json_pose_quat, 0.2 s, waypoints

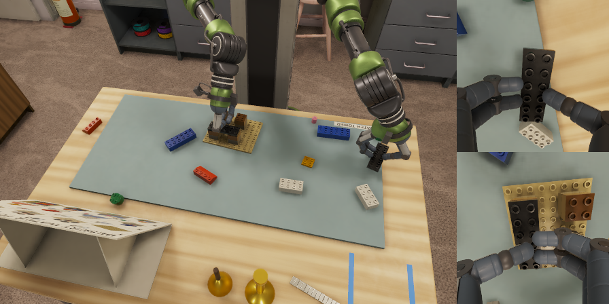R 433 -23 70, 0 -1 -100, -100 10 0, 0, tips 0 -8 123, 12 8 127, -12 8 127. L 451 420 53, 0 0 -100, 31 95 0, 21, tips 0 19 129, 12 -19 131, -12 -19 131. Base. Camera 1065 198 816, -57 -20 -80, -24 97 -6
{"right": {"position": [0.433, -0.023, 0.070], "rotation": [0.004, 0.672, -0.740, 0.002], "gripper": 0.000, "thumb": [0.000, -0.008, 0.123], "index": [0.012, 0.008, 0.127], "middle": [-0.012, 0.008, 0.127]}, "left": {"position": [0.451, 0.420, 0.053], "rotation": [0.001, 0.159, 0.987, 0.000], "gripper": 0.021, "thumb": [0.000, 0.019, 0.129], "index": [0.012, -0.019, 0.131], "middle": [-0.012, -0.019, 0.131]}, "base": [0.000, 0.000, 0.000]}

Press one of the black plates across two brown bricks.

{"right": {"position": [0.433, -0.023, 0.062], "rotation": [0.003, 0.672, -0.740, 0.002], "thumb": [0.000, -0.006, 0.124], "index": [0.012, 0.005, 0.127], "middle": [-0.012, 0.005, 0.127]}, "left": {"position": [0.451, 0.420, 0.052], "gripper": 0.006, "thumb": [0.000, 0.011, 0.125], "index": [0.012, -0.014, 0.129], "middle": [-0.012, -0.013, 0.128]}}
